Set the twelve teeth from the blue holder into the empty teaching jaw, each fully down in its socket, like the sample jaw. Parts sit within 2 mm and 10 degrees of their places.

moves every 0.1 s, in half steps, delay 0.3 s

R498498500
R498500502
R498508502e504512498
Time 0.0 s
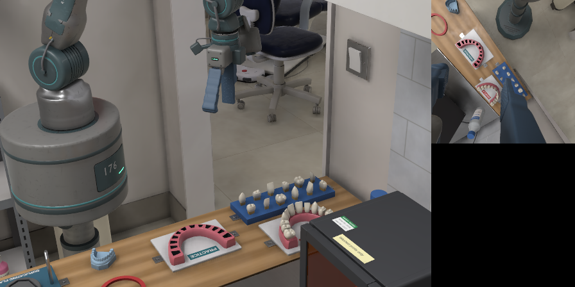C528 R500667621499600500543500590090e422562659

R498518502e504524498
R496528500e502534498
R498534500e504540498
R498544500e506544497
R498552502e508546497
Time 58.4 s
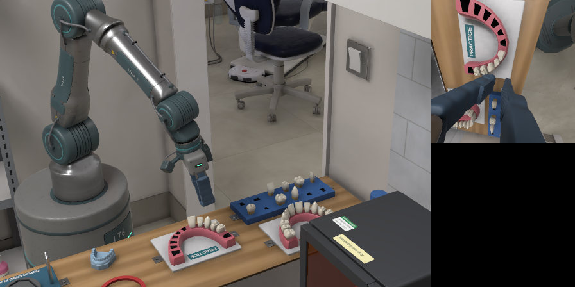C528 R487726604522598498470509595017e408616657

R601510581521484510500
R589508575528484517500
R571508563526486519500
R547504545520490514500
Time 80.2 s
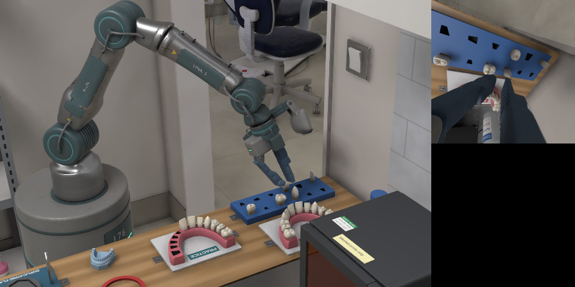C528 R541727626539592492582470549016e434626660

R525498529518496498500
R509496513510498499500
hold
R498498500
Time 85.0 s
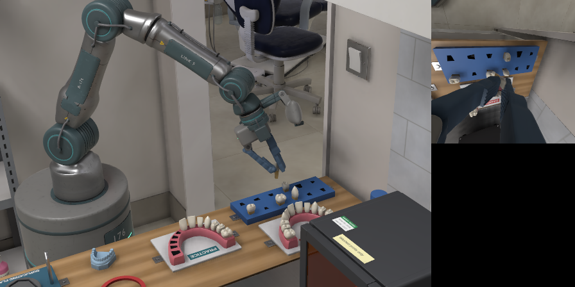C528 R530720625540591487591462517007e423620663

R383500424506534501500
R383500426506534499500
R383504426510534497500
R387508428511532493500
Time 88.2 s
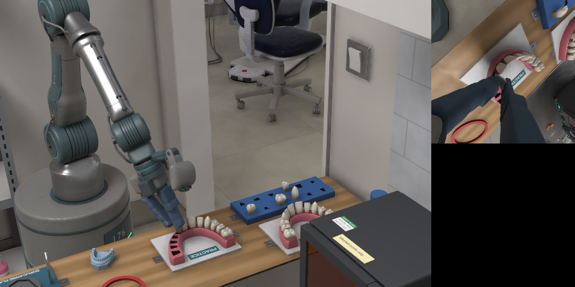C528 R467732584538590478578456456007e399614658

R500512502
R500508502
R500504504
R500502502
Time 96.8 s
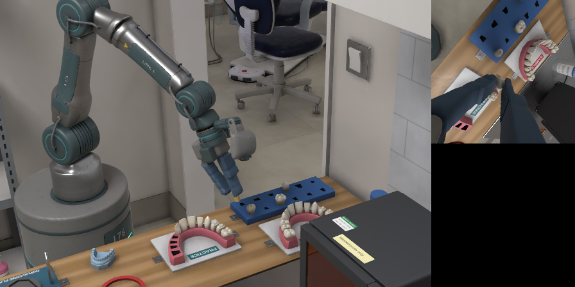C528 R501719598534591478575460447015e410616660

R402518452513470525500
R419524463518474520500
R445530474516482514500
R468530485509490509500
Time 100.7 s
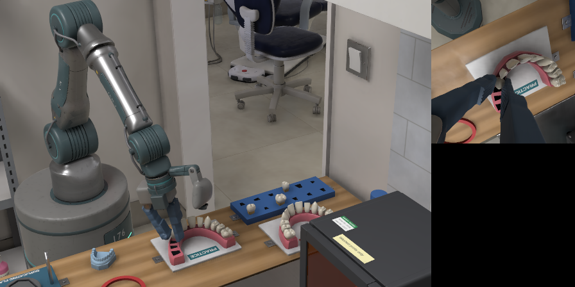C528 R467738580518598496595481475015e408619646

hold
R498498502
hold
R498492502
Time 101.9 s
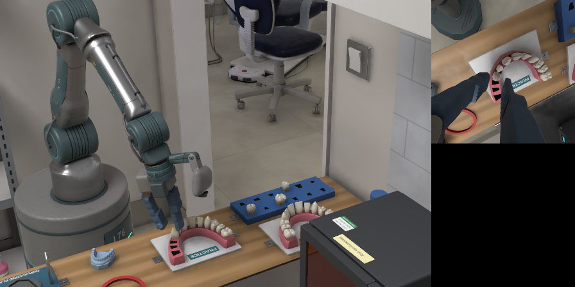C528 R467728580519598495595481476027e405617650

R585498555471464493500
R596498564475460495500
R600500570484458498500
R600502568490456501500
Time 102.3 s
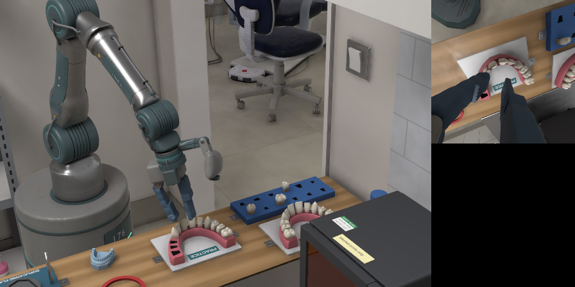C528 R477726586523596486596475491027e405616656

R596506568492456505500
R585504561493462507500
R570504551494468505500
R548502535496478502500
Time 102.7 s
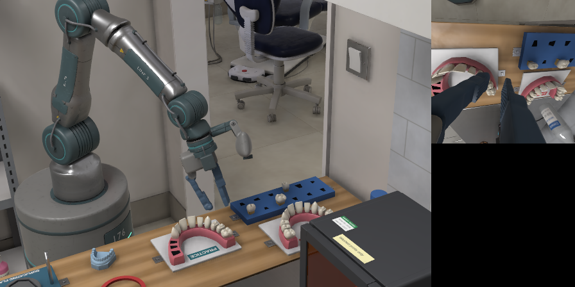C528 R498726600530593481594475525027e411617659

R524500519496488502500
R509498509
hold
hold
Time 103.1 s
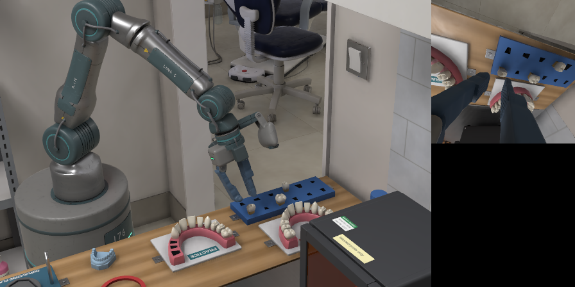C528 R513728611530594483586481547027e420619659

hold
hold
hold
hold
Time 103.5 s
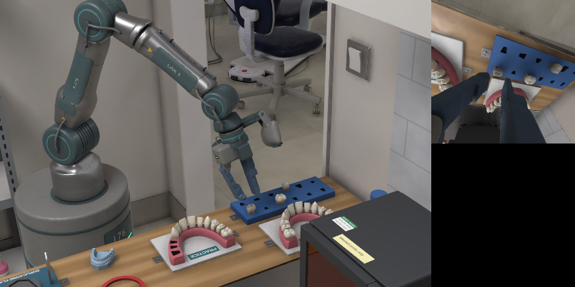C528 R515728612530594483585482549027e421620659

hold
R498496498
hold
R498498500
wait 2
R500504500
R502512498500498500500
R506522495
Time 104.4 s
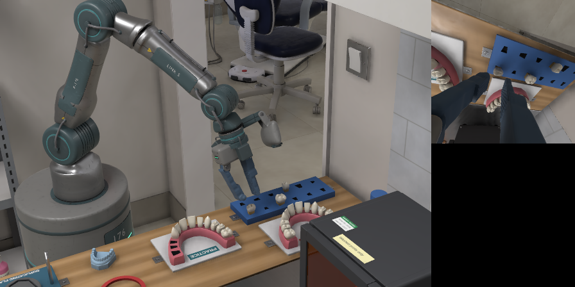C528 R515728611530594483585482549027e421620659

R508526495
R504526498
R500522500
R498516500
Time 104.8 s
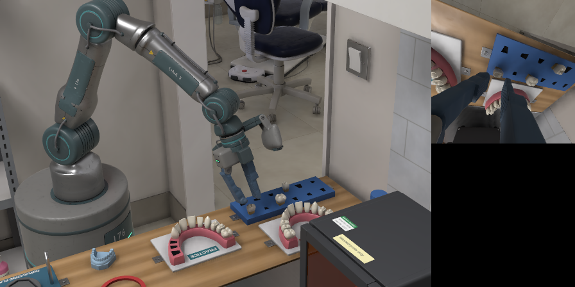C528 R516731611530594483585482550027e423621658

R496512500
R496508500
hold
R498500500
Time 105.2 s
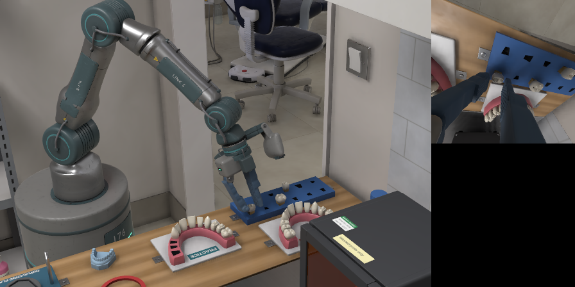C528 R516736610530594483585482550027e426622656

R498498500500500500473
hold
hold
hold
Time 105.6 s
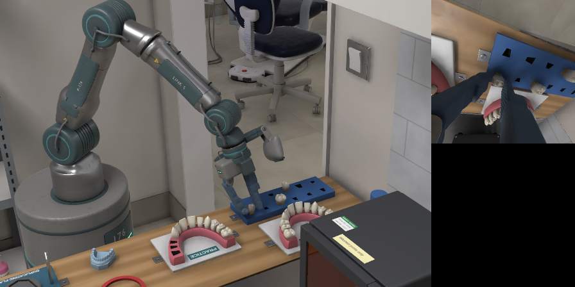C528 R516738610530594483585482550027e426623656

hold
hold
R498488500
R498474500
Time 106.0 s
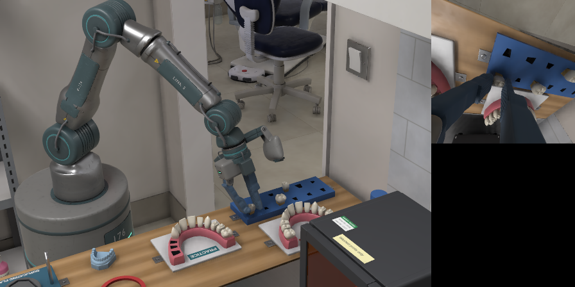C528 R516738610530594483585482550021e426623656

R496446500
R496424502
R494422499500502500500
R487438493500504498500
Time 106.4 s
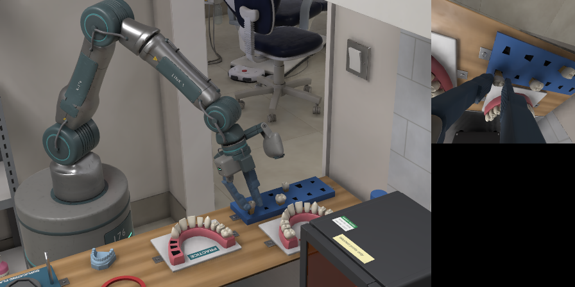C528 R516734610530594483585482550021e425622657

R470464479500508496500
R450484465500514496500
R428494448500520496500
R411498437500524496500
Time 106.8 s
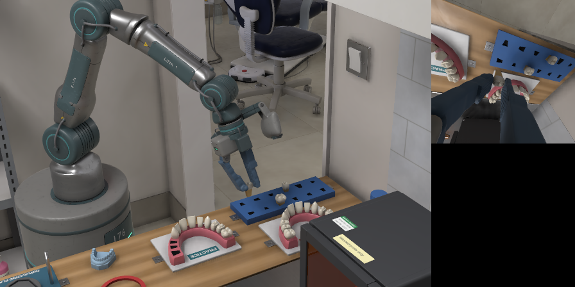C528 R514720609530594482586481548021e418619660

R402498432500526496500
R398500431500528498500
R398504431500528504500
R400508432501528508500
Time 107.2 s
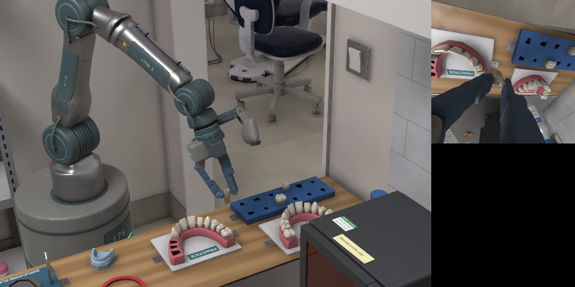C528 R498719597531593478591478534021e410616660

R413516439501526508500
R426524450501522506500
R448530467499516506500
R470530483498510504500
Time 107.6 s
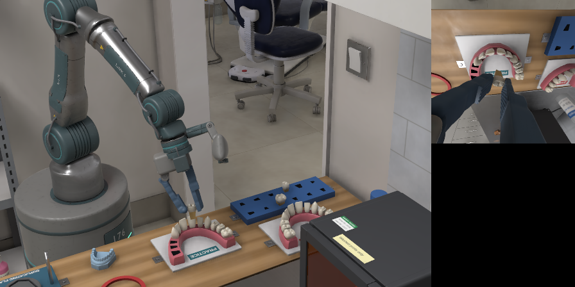C528 R477720582524593474597479515021e403615659

R487526493
R496520498
R498510502
R498502504
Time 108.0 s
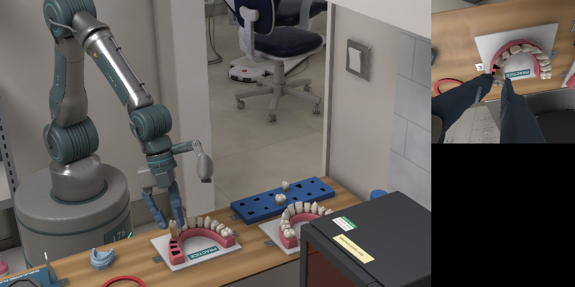C528 R467727575519594471598482505021e403615656

hold
R500498502
hold
hold
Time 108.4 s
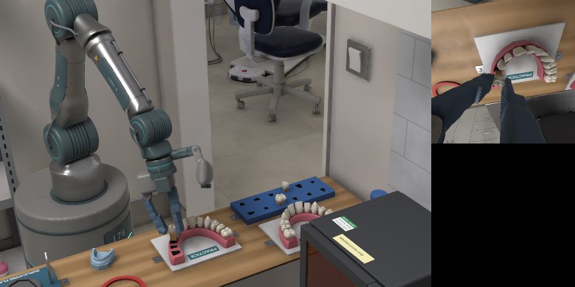C528 R467729575519594471598482505021e404616654

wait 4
R498496504
hold
hold
R500498502
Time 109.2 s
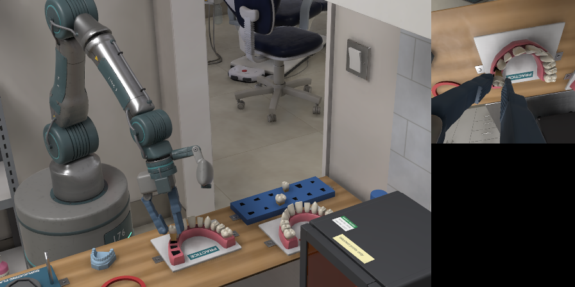C528 R467729575519594471598482505021e404616654

hold
R498498502
R496500502498500498500
R496502502
R498508502500500498500
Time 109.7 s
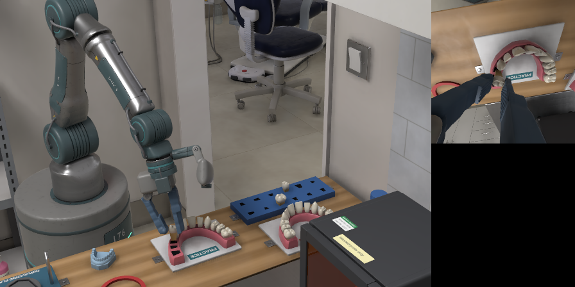C528 R467729575519594471598482505021e404616654

R500514502
R498516502
R498516504
R500516502
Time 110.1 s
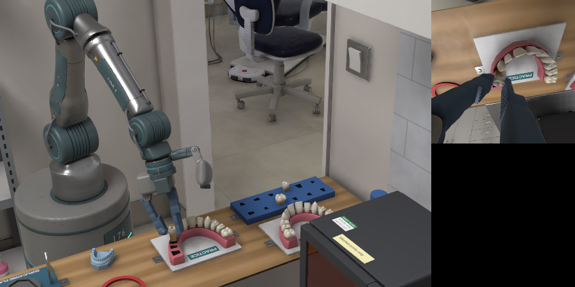C528 R467731575520594471598481505021e404616654

R500514502
R498510502
R498504502
R500502502
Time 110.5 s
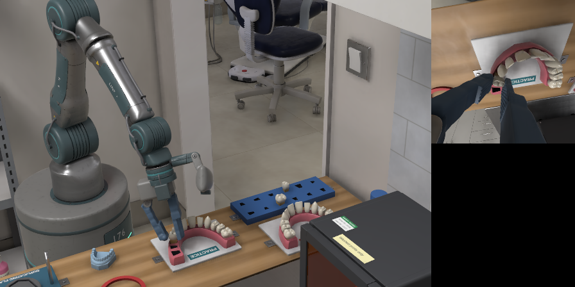C528 R467735575520594471598481505021e405617652

hold
hold
R500500504500500500510
R498500504500500500506
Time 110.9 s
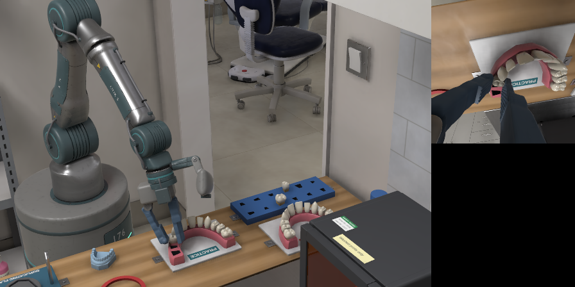C528 R467737575520594471598481505021e406617651

hold
hold
R498496502
R500488502
R502476502
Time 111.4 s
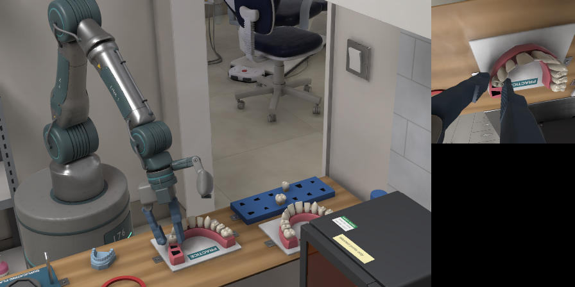C528 R467737575520594471598481505027e406617651

R500456502
R500440502500498500500
R505448508500494500500
R514468517500488500500
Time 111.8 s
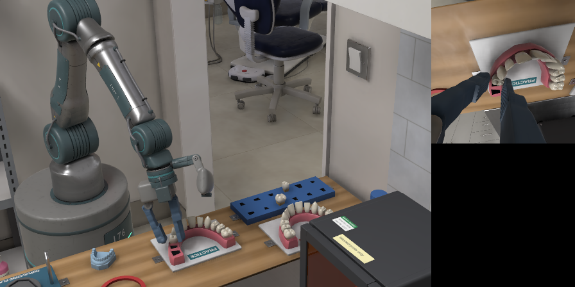C528 R467735575519594471598481505027e405617652

R534486533498472502500
R554494550496456504500
R576498572490438505500
R592498585485426506500
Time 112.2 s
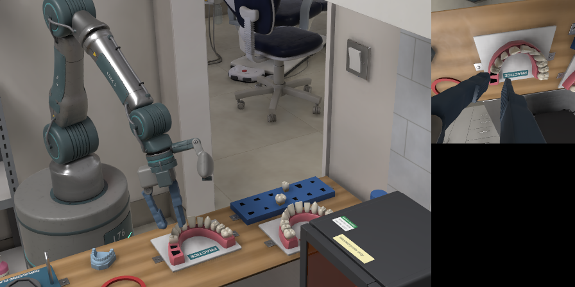C528 R469725577521594472598481509027e402615657

R597496592481422506500
R599496592479420506500
R599498594481418508500
R599502594481418510500
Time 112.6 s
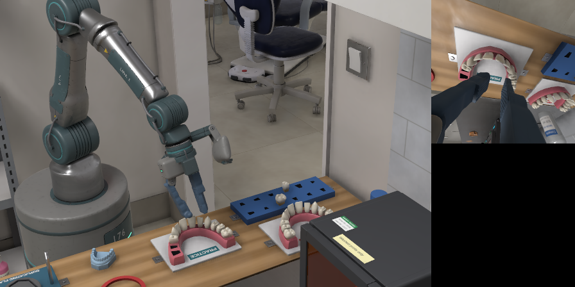C528 R484725590528593476585488551027e405615659

R601504594485418510500
R599504594491418509500
R595506594501418506500
R591506593511418505500
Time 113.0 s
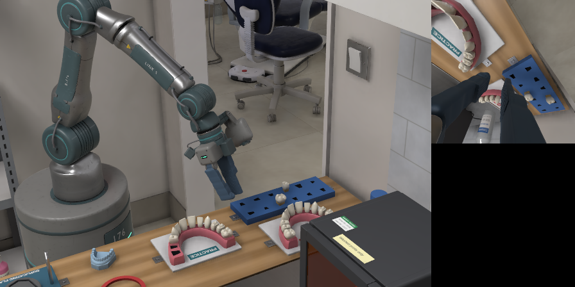C528 R506725610534592481541504591027e412616662

R577504580518428502500
R559502564522444498500
R534500538518466496500
R516498518512482497500
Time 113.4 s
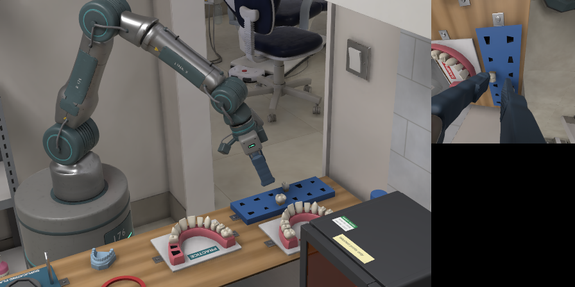C528 R526727630534594501481506598027e425621661

hold
hold
R498498500
hold
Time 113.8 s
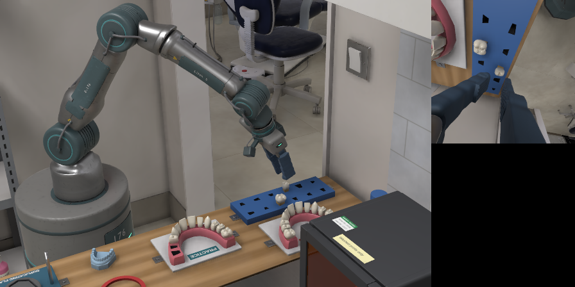C528 R536728640532592522453495588027e434626657

hold
hold
hold
R498498498
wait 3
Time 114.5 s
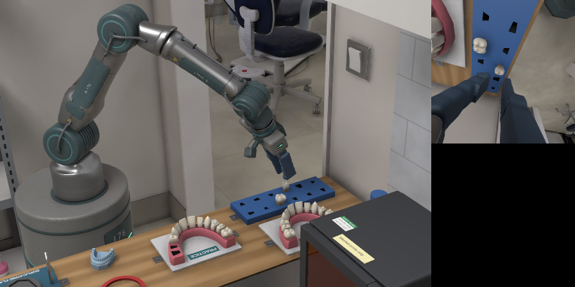C528 R536728640532592523453495588027e435627657

R500504502
R502512504
R505520506
R507524507
R505526506
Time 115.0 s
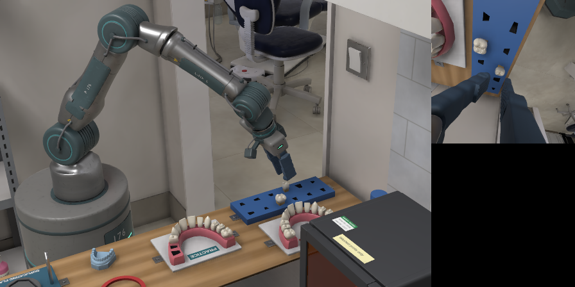C528 R536729640532592523453495588027e435627657

R500524502
R500518500
R500510498
R498506498
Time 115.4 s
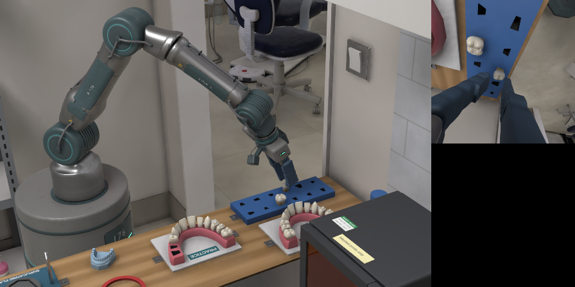C528 R538734641532592523453495588027e438629656

R498502498
hold
R498498500500500500473
R498498500
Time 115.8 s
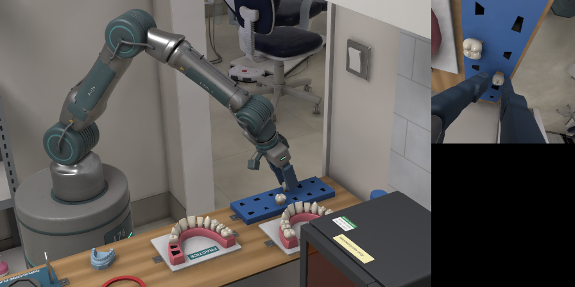C528 R538737641532592523453495588027e439630656

hold
hold
hold
hold
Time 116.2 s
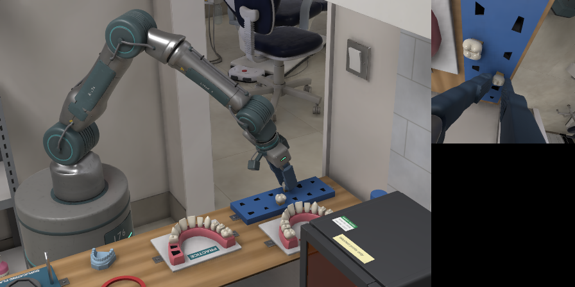C528 R538737641532592523453495588021e439630656

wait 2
R498488500
R498474500
R498446500
R498424500
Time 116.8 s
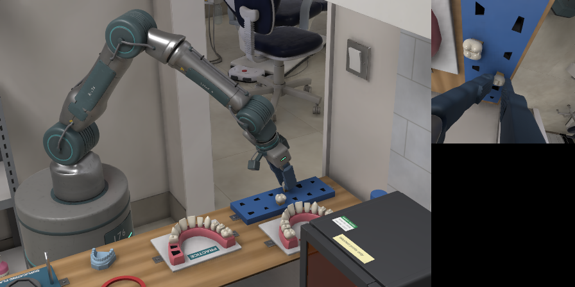C528 R538737641532592523453495588019e439630656

R494422497498502500500
R487438487494508501500
R470464469486524502500
R450484447480542500500
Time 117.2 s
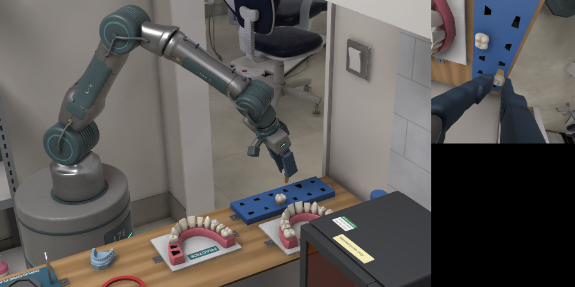C528 R538725640532592522453495588019e436627657

R427494425480558498500
R412496409483570496500
R403498402491574493500
R401498400501574492500
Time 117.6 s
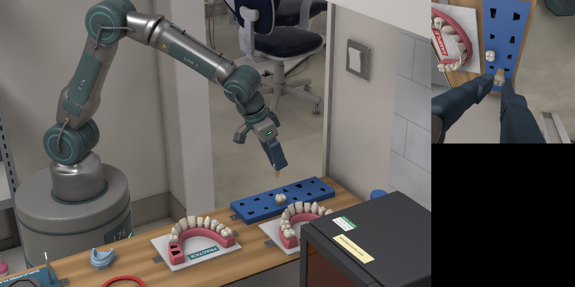C528 R530719632535594505475505597019e427622660

R399498400509574491500
R397500401515574492500
R397500403517574494500
R397500405516574496500
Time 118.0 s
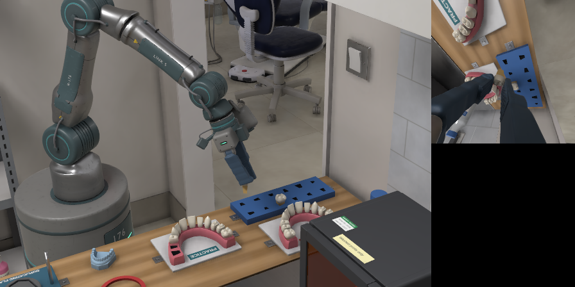C528 R510718611536592482529507595019e413616663

R397504405512574499500
R399510406506574501500
R408516415500568502500
R424524430494556503500
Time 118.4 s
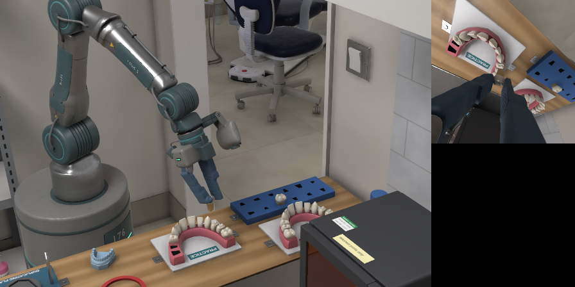C528 R488719590529593476575494566019e405615661

R446528452492538503500
R471530473492522503500
R487526489496510502500
R494520499498504500500
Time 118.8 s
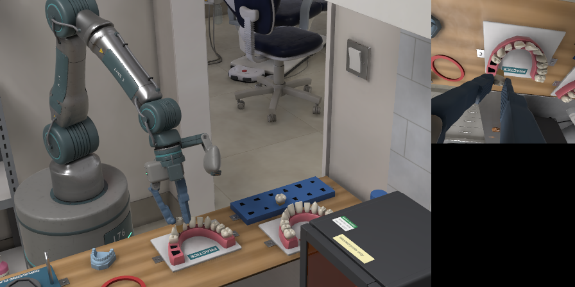C528 R470723573515593466596494527019e404615656

R498512502
hold
hold
R498498502
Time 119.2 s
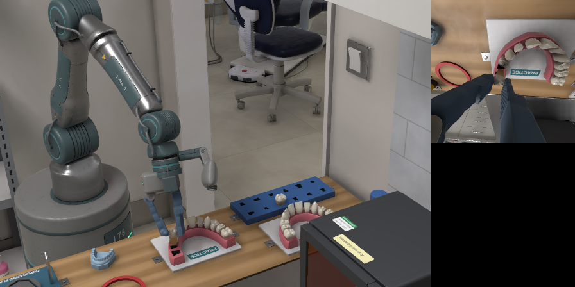C528 R468729570512592462598495520019e406617653

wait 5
R500496504
hold
hold
hold
R498500504500500502500
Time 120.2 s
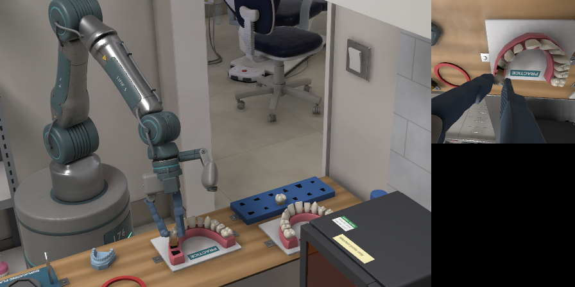C528 R468729570512592462598495520019e406617653

R496502504
R496506504498498502500
R498510504
R500514504500500500500
R500516502
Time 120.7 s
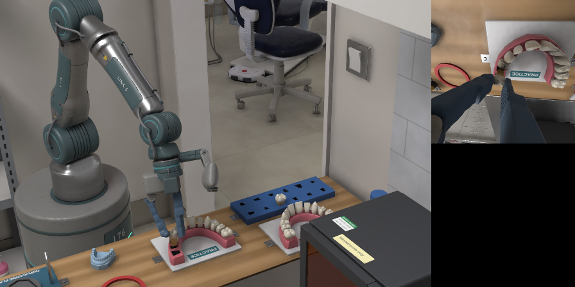C528 R468730571511592462598496520019e407617653

R498516502
R498514502
R498510502
R500508502
